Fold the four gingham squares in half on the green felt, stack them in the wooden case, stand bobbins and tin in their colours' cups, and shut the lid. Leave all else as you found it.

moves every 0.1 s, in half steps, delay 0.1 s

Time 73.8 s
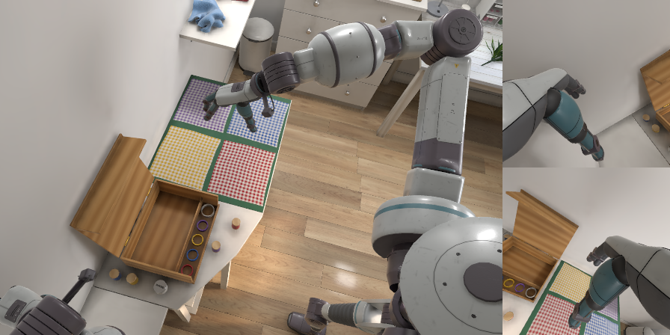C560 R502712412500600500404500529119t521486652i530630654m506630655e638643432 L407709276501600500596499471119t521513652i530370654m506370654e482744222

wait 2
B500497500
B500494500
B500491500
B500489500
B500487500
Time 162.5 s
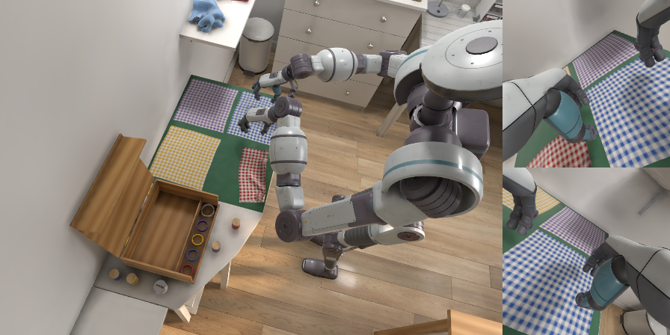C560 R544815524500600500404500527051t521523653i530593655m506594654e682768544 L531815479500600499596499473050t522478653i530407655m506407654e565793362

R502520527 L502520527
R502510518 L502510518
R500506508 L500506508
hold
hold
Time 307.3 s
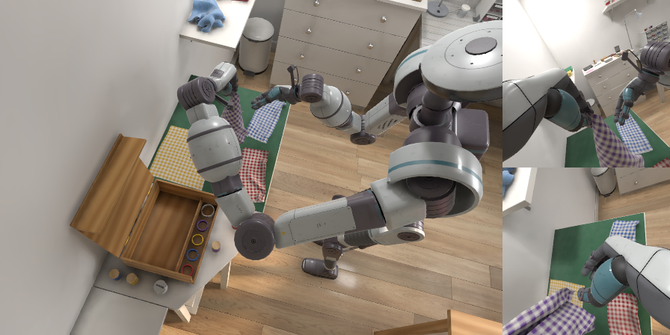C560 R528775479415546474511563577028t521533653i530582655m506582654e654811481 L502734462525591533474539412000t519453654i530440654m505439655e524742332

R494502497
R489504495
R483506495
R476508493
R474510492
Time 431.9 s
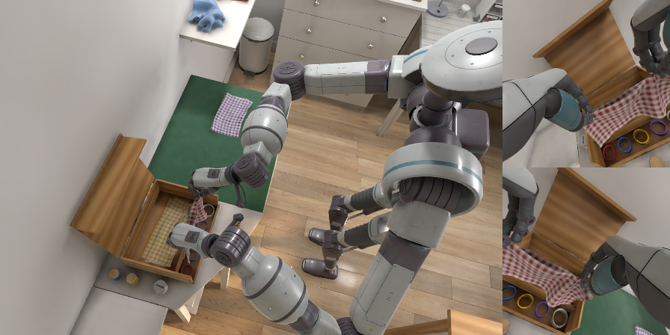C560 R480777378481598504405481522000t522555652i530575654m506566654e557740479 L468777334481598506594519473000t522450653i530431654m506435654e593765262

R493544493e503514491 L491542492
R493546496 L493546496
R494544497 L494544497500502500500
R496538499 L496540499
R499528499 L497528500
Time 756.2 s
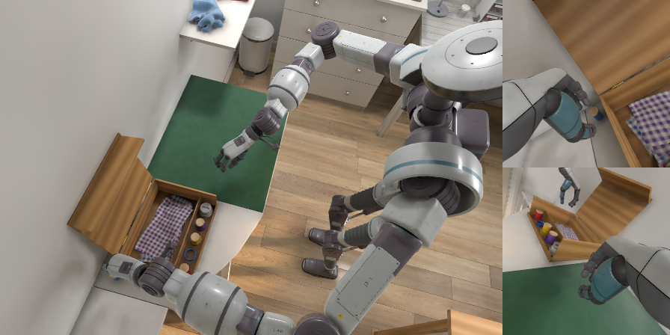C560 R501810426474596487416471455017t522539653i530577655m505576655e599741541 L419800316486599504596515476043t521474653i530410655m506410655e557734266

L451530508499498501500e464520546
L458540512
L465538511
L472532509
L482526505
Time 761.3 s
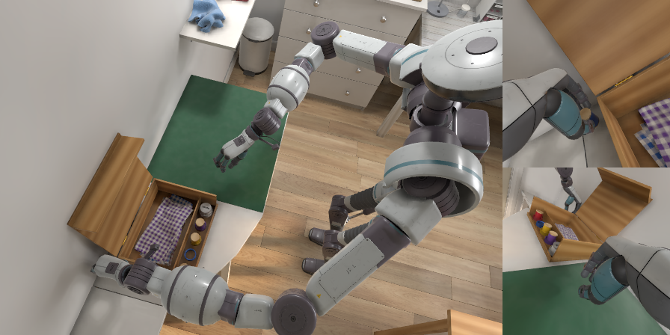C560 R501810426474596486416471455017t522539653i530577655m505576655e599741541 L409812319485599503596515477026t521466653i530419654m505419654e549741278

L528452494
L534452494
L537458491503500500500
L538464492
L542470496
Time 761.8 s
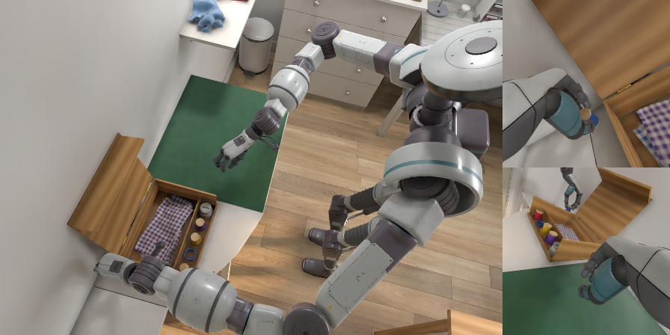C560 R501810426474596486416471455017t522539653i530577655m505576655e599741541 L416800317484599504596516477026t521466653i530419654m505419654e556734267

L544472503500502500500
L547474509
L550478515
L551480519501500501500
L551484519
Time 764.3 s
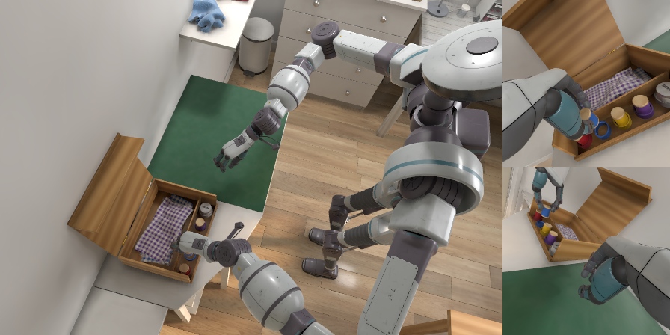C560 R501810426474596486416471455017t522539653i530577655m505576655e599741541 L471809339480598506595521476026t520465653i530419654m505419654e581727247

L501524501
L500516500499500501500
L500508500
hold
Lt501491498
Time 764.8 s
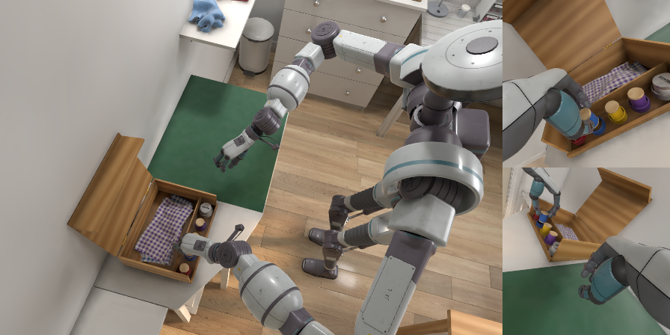C560 R501810426474596486416471455017t522539653i530577655m505576655e599741541 L471814340479598506594522476026t520465653i530419654m505419654e581730248

hold
hold
hold
L500504500
L500506500
L500508500
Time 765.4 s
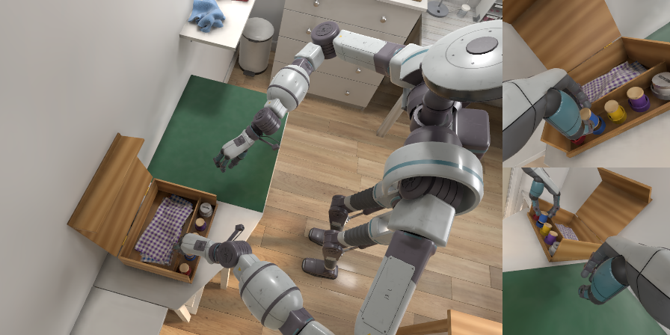C560 R501810426474596486416471455017t522539653i530577655m505576655e599741541 L472815340479598506595522476026t520465653i530419654m505419654e581730248

L499506499
L500506500
L500506500
L500506500
L500506500
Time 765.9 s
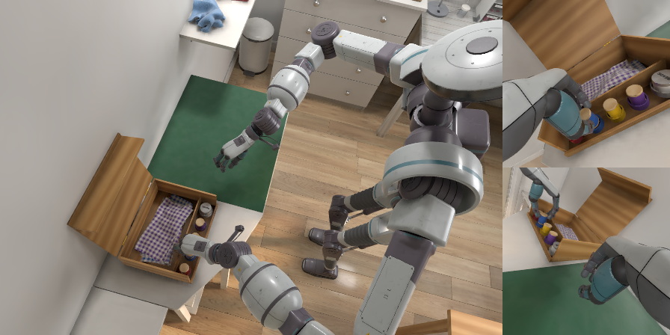C560 R501810426474596486416471455017t522539653i530577655m505576655e599741541 L471816340479598506595522476026t520465653i530419654m505419654e581731249

L500506500
L500508500e497498500
L500508500
hold
hold
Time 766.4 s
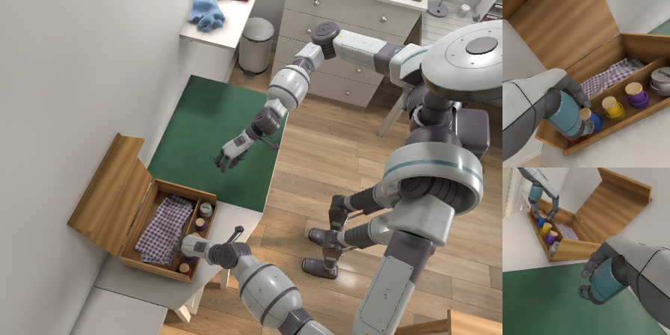C560 R501810426474596486416471455017t522539653i530577655m505576655e599741541 L471818340479598506594522476026t520465653i530419654m505419654e580731249

hold
Lt501493499i500504500m501502500
Lt500498500i500501500m500501500
Lt500501500i500500499m500499500
Li500499500
Lt500501500i500499500
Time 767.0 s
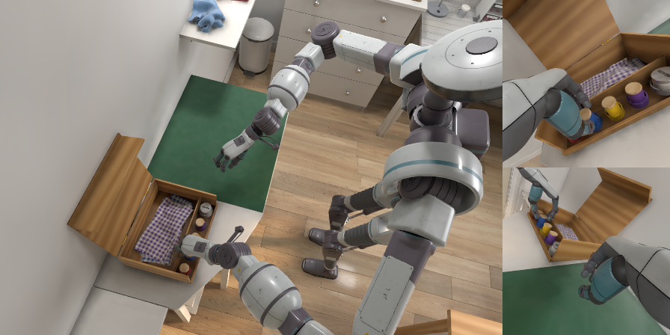C560 R501810426474596486416471455017t522539653i530577655m505576655e599741541 L471818340479598506594522476028t520467653i530418654m505418655e580731249

Li500498500m500499500
Lt500502500i500498500m500497500
Lm500498500
hold
Lm500499500
hold
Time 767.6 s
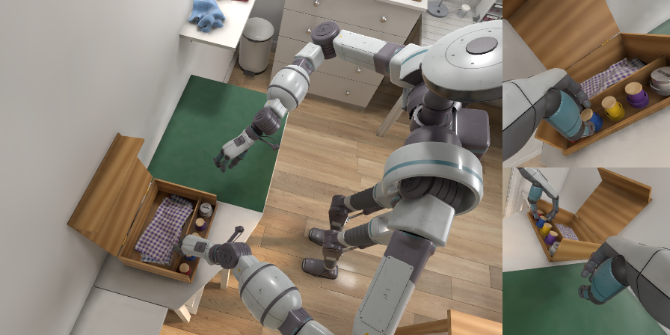C560 R501810426474596486416471455017t522539653i530577655m505576655e599741541 L471818340479598506594522476032t520469653i530416655m505416654e580731249

Lm500498500
L501498499
L501496499
L500492500
L501486501i500499500
L500478500t501501500
L499474499
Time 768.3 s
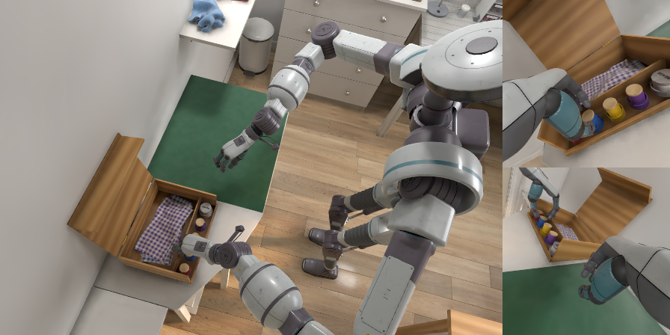C560 R501810426474596486416471455017t522539653i530577655m505576655e599741541 L472815339479598506594522476034t520469653i530415655m505414654e580730248

L499470499
L499470499501500501500
L500470500
L500472500501500504500
L500472500
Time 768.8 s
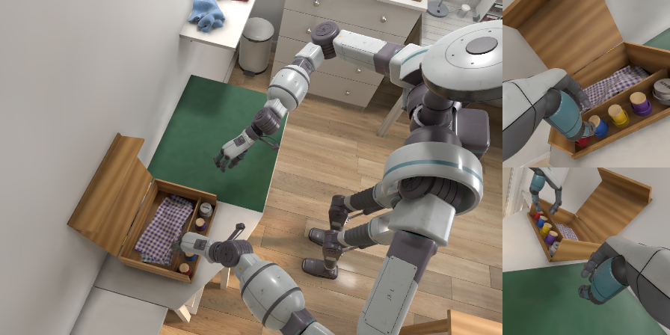C560 R501810426474596486416471455017t522539653i530577655m505576655e599741541 L471807339477597506594523476035t521470653i530415655m505414654e581725247

L500478500500500503500
L501482501500500503500
L501486501
L500490500501500501500
hold
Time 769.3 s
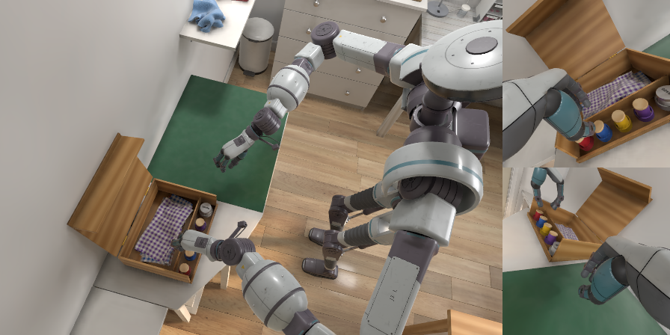C560 R501810426474596486416471455017t522539653i530577655m505576655e599741541 L471803339475597507594526476035t521470653i530415655m505414654e582723246

L500500500
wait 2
Lt506498501i500494501m501499501
Lt536481497i501472500m500483504
Lt559458482i504437488m500449503
Lt559436461i506427475m500415484
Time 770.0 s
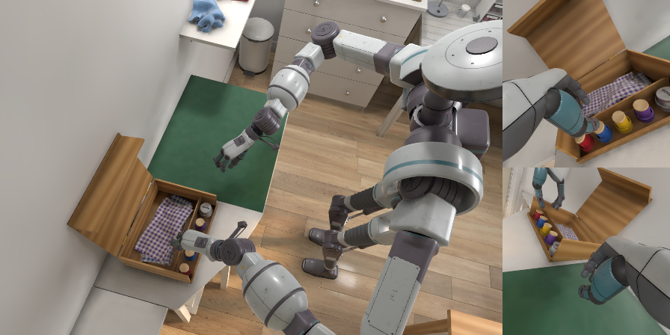C560 R501810426474596486416471455017t522539653i530577655m505576655e599741541 L471803340475597507594526476043t555454651i532386655m505395659e582723246

Lt527427447i506439468m501420471
Lt496439452i504468476m501449470
Lt483464472i502487487m501479483
Lt486485490i501495494m500492492
Lt492496499i500497496
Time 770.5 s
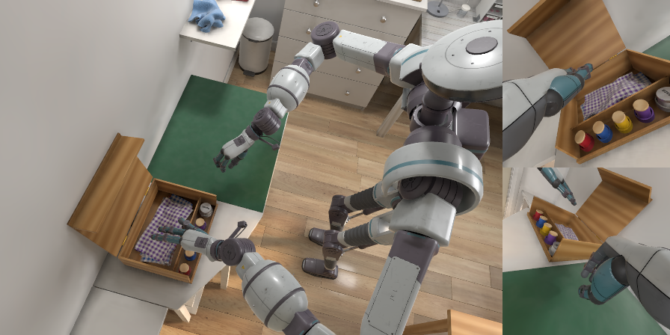C560 R501810426474596486416471455017t522539653i530577655m505576655e599741541 L471803340475597507594526476035t576374592i538325622m506312628e582723246

L501498501t496499501
L503496506497498500500m500499499
L503490511497494500500t500499499
L505486518496490499500t500499499
L505478524494486500500
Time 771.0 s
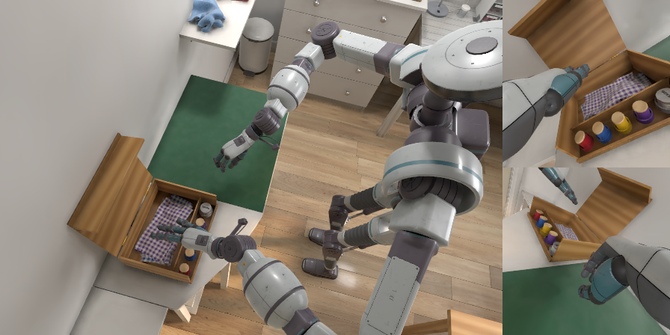C560 R501810426474596486416471455017t522539653i530577655m505576655e599741541 L472801341475597504595525479035t573372592i538323619m506310626e581725247

L506470531493482499500
L508464535490480499500t501500500
L508460535489478497500
L506456534489476497500t499500500e461538538
L505454530490476499500t496499500
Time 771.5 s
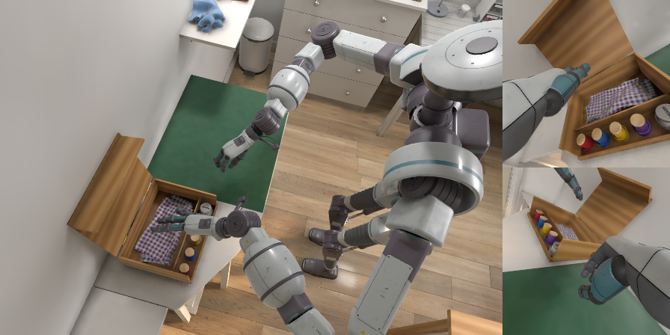C560 R501810426474596486416471455017t522539653i530577655m505576655e599741541 L474792349477597493597523495036t576373592i538323619m506310626e574734253

L503450528489480497500
L503448525490484496500t494497500
L500442523491488495500t497498500
L498438520494494492500t497499500
L495434517494498489500t501500500
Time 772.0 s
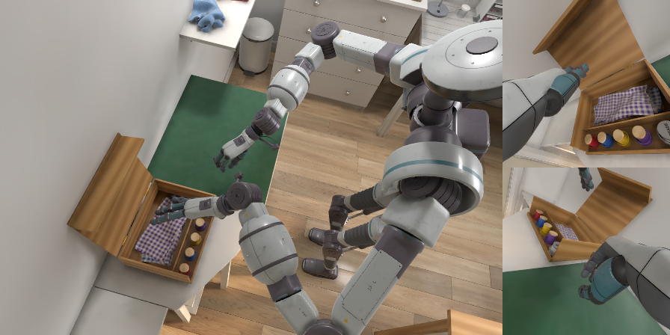C560 R501810426474596486416471455017t522539653i530577655m505576655e599741541 L474778355482597484598519506035t573372592i538323619m506310626e564739263

L493428516496500487500t497499500
L492426514497500489500t494498500e458484526
L490424516497500489500t497499500e457480528
L490424516496500490500t502501500
L488422516496500490500t503501500
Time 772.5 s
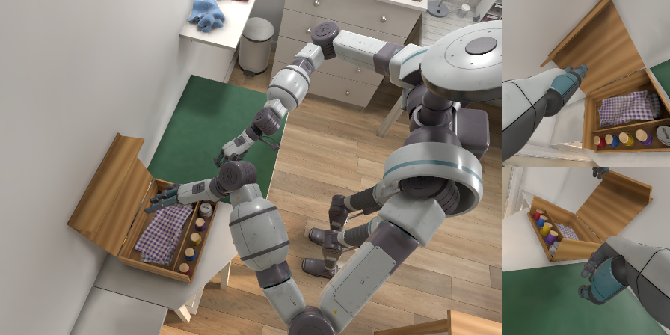C560 R501810426474596487416471455017t522539653i530577655m505576655e599741541 L473759358491598481599510506034t570371592i538323619m506310626e554736270

L485430516497500489500
L482432516497500489500
L478430517497500489500
L473430519496500487500
L466432520496500487500e449468553
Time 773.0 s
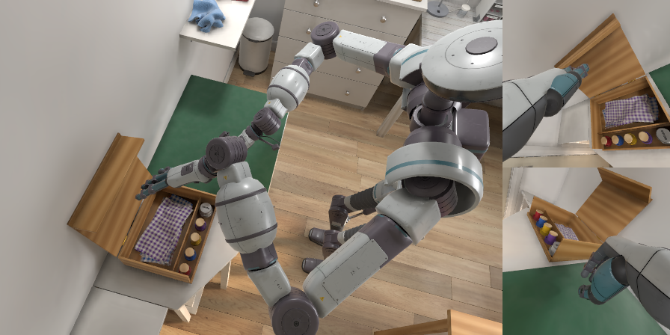C560 R501810426474596486416471455017t522539653i530577655m505576655e599741541 L468742362502598479600500506035t573372592i538323619m506310626e542732281

L459438522497500489500e450448546
L454450522496500490500e454436536
L449470521496500490500e461440532
L440486522497502492500e465456539
L428496525498500493500e467474549
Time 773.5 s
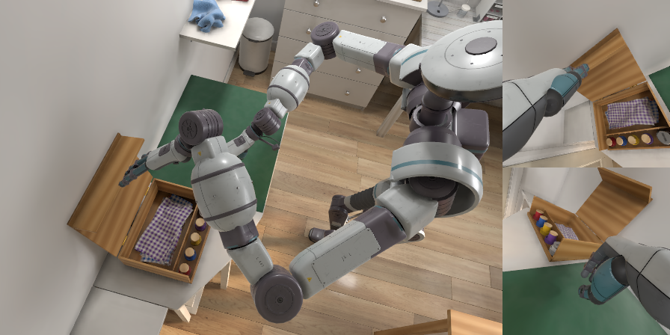C560 R501810426474596486416471455017t522539653i530577655m505576655e599741541 L456731368512596475599490506035t573372592i538323619m506310626e531719292

L424504527500500494500e469486556
L426510526499500496500
L438512521499500496500
L455518515
L472522509
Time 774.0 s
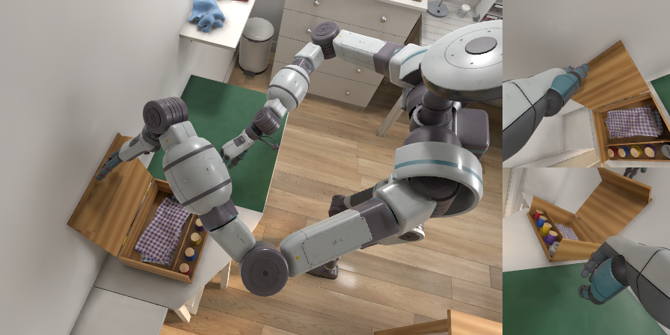C560 R501810426474596486416471455017t522539653i530577655m505576655e599741541 L440733374518595474598483507035t573372592i538323619m506310626e524716305

L483522503
L492518500
L497510500
hold
hold
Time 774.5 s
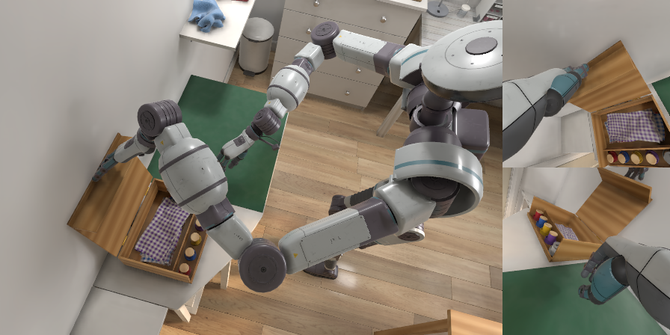C560 R501810426474596486416471455017t522539653i530577655m505576655e599741541 L438736374517595474599485506035t573372592i538323619m506310626e524717306

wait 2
L500502500
L500506500
L500508500
L500510500
L500510500
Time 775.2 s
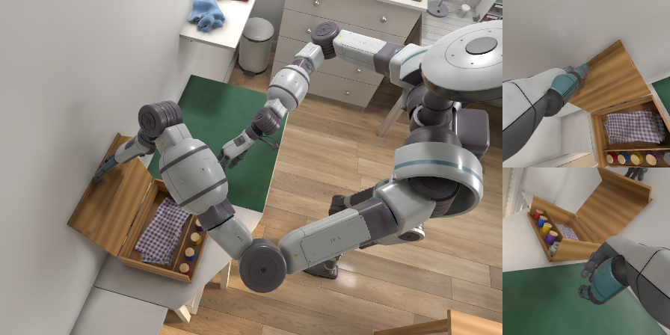C560 R501810426474596486416471455017t522539653i530577655m505576655e599741541 L438738374516595474599485506035t573372592i538323619m506310626e524718306

L500510500499502499500
L500508500
L501508501m500500499
L501510501
L500512500m500500499
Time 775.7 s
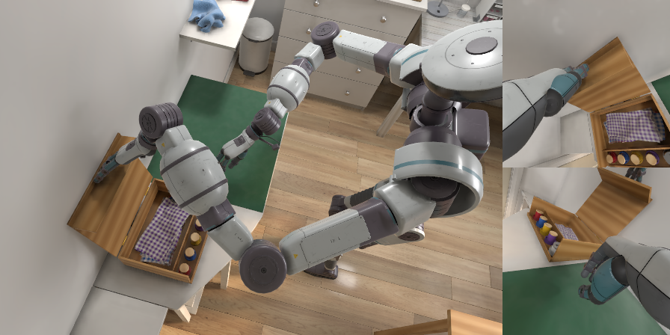C560 R501810426474596486416471455017t522539653i530577655m505576655e599741541 L438740374517595474599484506034t573372592i538323619m506311626e524719306

L501510499m501500500
L501510499m501501501
L499498499
L497496500i500501502m501501502
Lm501501502
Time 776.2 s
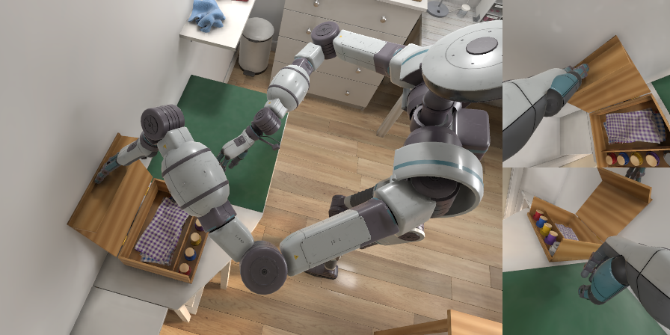C560 R501810426474596486416471455017t522539653i530577655m505576655e599741541 L438741374516595474599485506034t573372592i537322619m506311626e525720305

Li500500501m500499500
Lm500499499
Li501499498m500499498
L500502500m500498498
L501502499i500501500m500499498
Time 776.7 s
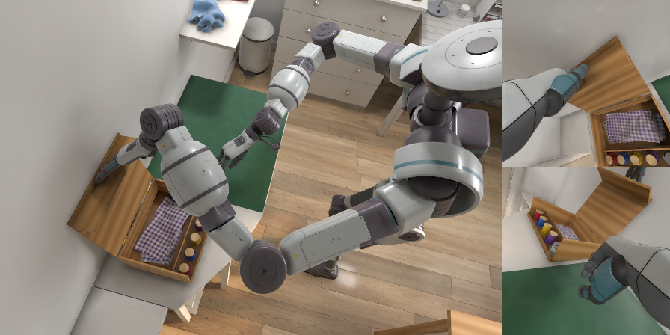C560 R501810426474596486416471455017t522539653i530577655m505576655e599741541 L438741374516595474599485506034t573372592i537323620m506311626e525720306

L504502499i500499499
L504504499i500499498m500498497
Lm501499499
L501506499
L501506499i501500498m500501501
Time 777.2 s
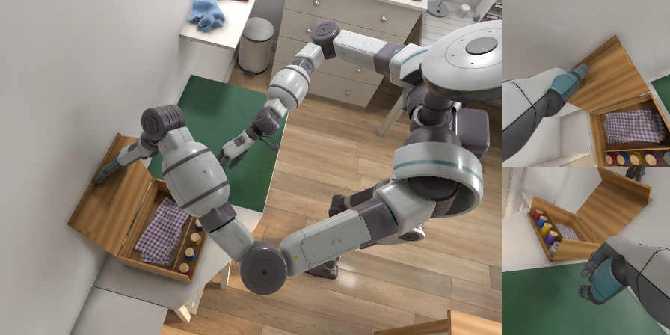C560 R501810426474596486416471455017t522539653i530577655m505576655e599741541 L439741374516595474599485506035t573372592i537323620m506310625e525720305

L501510499i501501499m500501501
L500500500i501500498
L500498500500500497500i501501499
Li502499496
Li502497494
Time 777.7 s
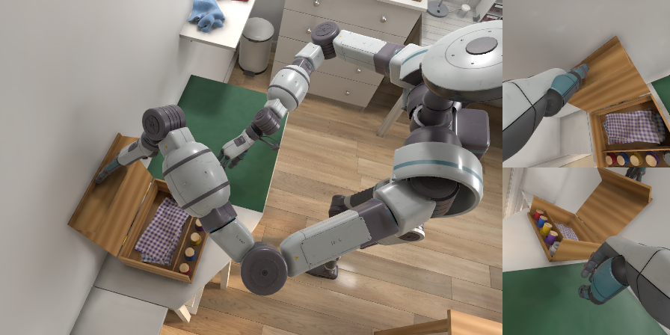C560 R501810426474596486416471455017t522539653i530577655m505576655e599741541 L439741374515595474599486506035t573372592i537322620m506311626e525720305

Li502497494
Li501499497
L501500499i499502503
L507500498501498499500i499503505
L510500498i499503505
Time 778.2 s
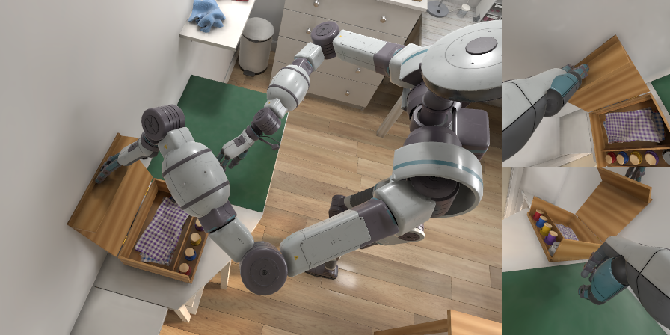C560 R501810426474596486416471455017t522539653i530577655m505576655e599741541 L439741374516595474599485506035t573372592i538322617m506310625e525720305

L511500497i499501502
L513502496i499501502m500501502
L513502496
L513502496
L513502496500498500500m500501501
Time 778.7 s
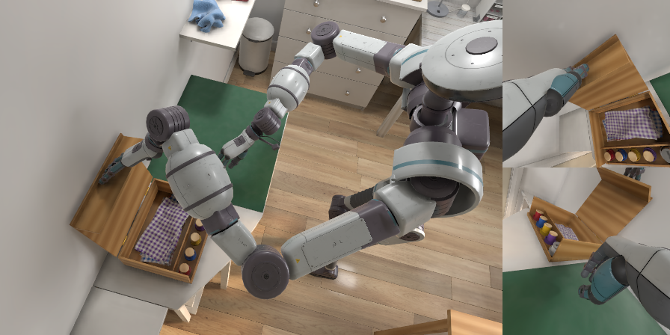C560 R501810426474596486416471455017t522539653i530577655m505576655e599741541 L442740373516595475599485506036t573372592i537322618m506309625e526721302

L513504496i500502503m500502502
L513504496501500499500
L513502496501500499500i500501501
L513502496i500502502
L511504497500498500500
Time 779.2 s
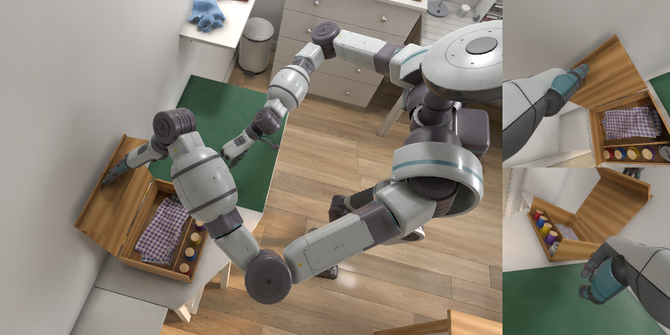C560 R501810426474596486416471455017t522539653i530577655m505576655e599741541 L446741372514596475599487506035t573372592i537322619m506310626e528722299

L511504497i500501501
L511504497i500502501m501501501
L513502496501500499500
L513504496
L513504496
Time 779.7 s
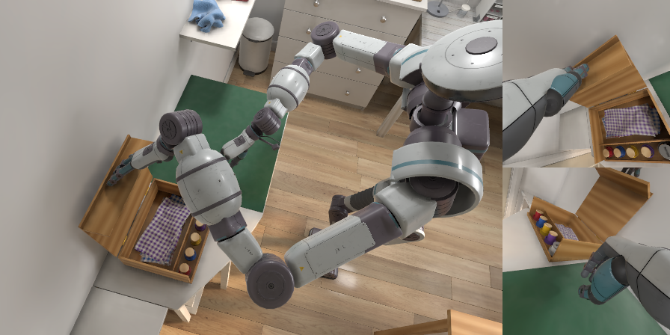C560 R501810426474596486416471455017t522539653i530577655m505576655e599741541 L449741371512596476599489506034t573372592i537323619m506311626e529723297

L511504497
L511504497500500500500
L511504497
L511504497
L511504497i501501502
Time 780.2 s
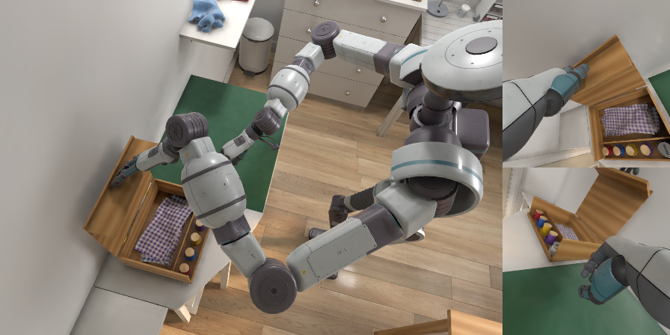C560 R501810426474596486416471455017t522539653i530577655m505576655e599741541 L452741371511596476599490506034t573372592i537323619m506311626e531724295

L511504497501500499500
L511504497
L513504496500500500500i500502502
L511504497i500501502
L510506496
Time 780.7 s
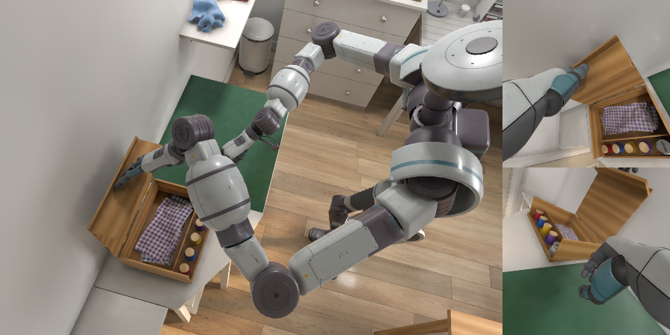C560 R501810426474596486416471455017t522539653i530577655m505576655e599741541 L455742370509597476599492506034t573372592i538323620m507311626e532724292

L511504497501500499500
L511506497i500500501
L511506497
L510506496500500500500i501500500
L511506497i500502502m500501501e505496489
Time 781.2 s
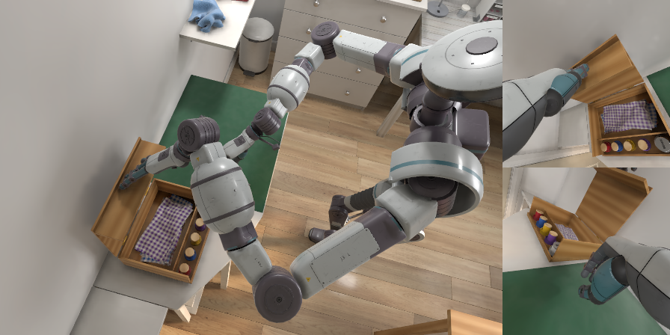C560 R501810426474596486416471455017t522539653i530577655m505576655e599741541 L458742369508597477600494506034t573372592i538323621m507311626e534725290

L511506497i501500500
L511504497i500501501m499500500
L510508496501500499500i501499498
L510506496
L511506494i501499498
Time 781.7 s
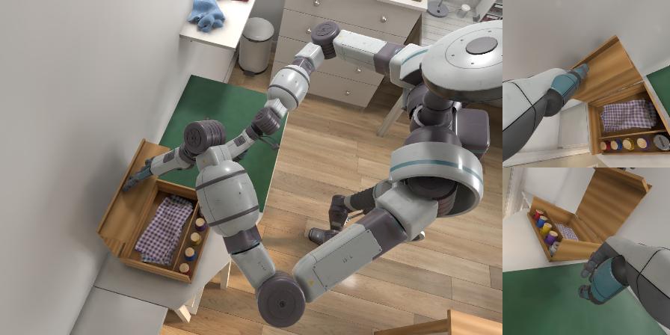C560 R501810426474596486416471455017t522539653i530577655m505576655e599741541 L460743368506597478600495506034t573372592i537325622m506311626e536725287

L513506496499500499500i501499497
L511508497i501498496
L508508497i501498495
L508506497501500499500i501497494
L510506496i501497494
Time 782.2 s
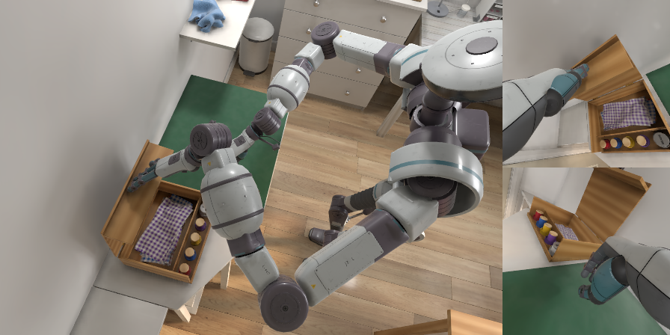C560 R501810426474596486416471455017t522539653i530577655m505576655e599741541 L463744368505597478600496506034t573372592i538323620m506311626e537725285

L511506497i501498495m501500500
L510504496i500500501
hold
L501502499m501500500
Li499501502
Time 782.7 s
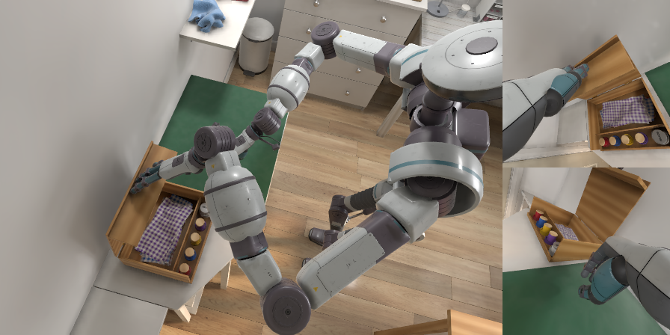C560 R501810426474596486416471455017t522539653i530577655m505576655e599741541 L465745367505597478600496506035t573372592i538322618m506310626e539726283

hold
L500502500500500500500
L504504499
L510506498500500500500
L515508495500500503500
L523512494501500504500
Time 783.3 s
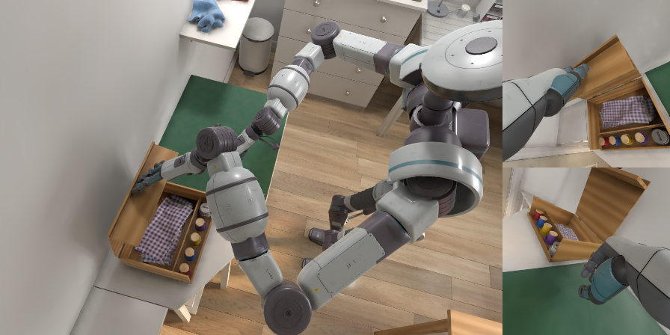C560 R501810426474596486416471455017t522539653i530577655m505576655e599741541 L467745367504597478600498506035t573372592i537322619m506310626e540726282

L531516491501500504500
L538518489501500504500
L541522489501500504500
L542524488501500504500e528498466
L542524488503500506500
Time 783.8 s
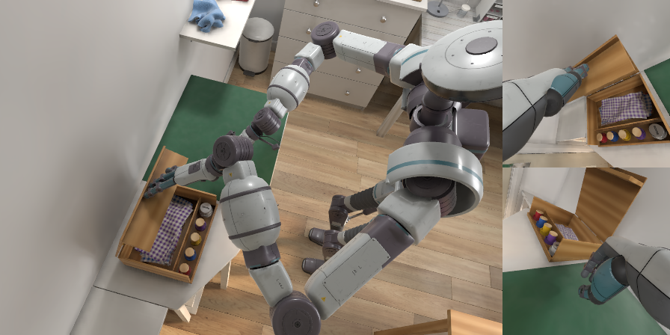C560 R501810426474596486416471455017t522539653i530577655m505576655e599741541 L476750364499598479600503506035t573372592i537323619m507311626e546727274

L541526489503500506500
L539528488501500504500
L538528489501500504500m500499499
L537530491501500504500m499498498
L537532491501500504500
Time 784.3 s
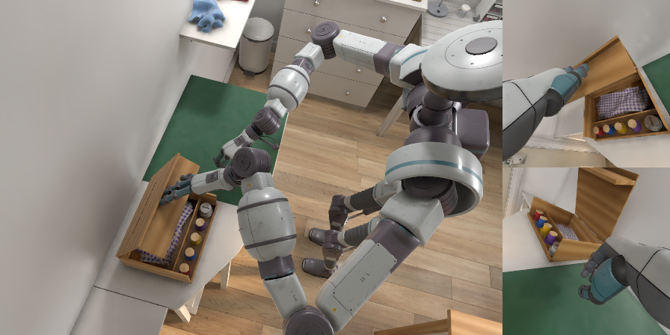C560 R501810426474596486416471455017t522539653i530577655m505576655e599741541 L486757361493598481599508506034t573372592i537323619m506311627e554728267

L535534489501500504500
L535534489502500507500
L534534491502500507500
L532536492503500506500
L531536491501500504500m501498498
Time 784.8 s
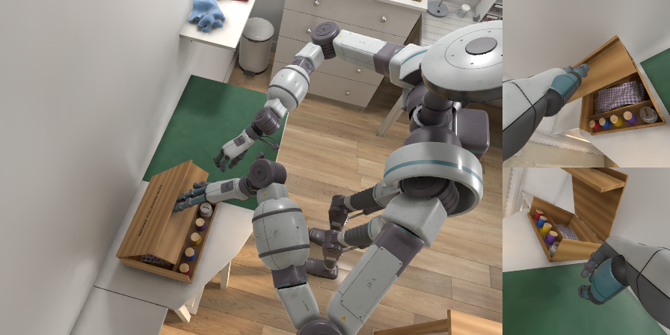C560 R501810426474596486416471455017t522539653i530577655m505576655e599741541 L495766359488598482599514507034t573372592i537323619m505311627e561729260

L531538491501500504500m501498497
L530540492502500507500m501498497
L527540492e522496483
L527540492500502506500
L525540494503500506500
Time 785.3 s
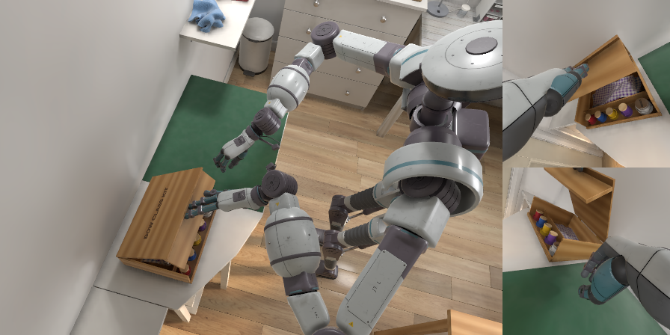C560 R501810426474596486416471455017t522539653i530577655m505576655e599741541 L502775357483597483598518507035t573372592i537323619m506311626e567728256

L525544494503500506500
L523542494502500507500
L520540494
L518538495501500504500
L514532497501502504500m500497497
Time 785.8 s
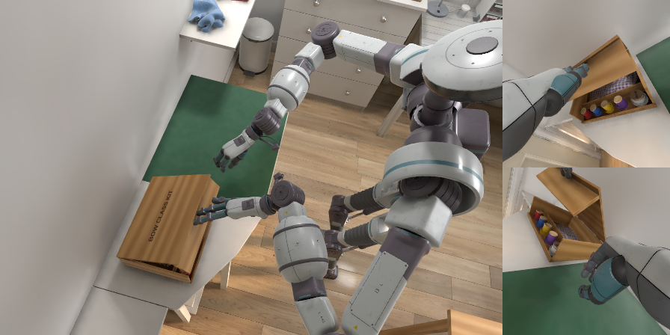C560 R501810426474596486416471455017t522539653i530577655m505576655e599741541 L508786356479596485597523507035t573372592i537323619m506311626e572730253

L511526497501502504500
L507518498
L503512500500500503500m501497496
hold
L500500500
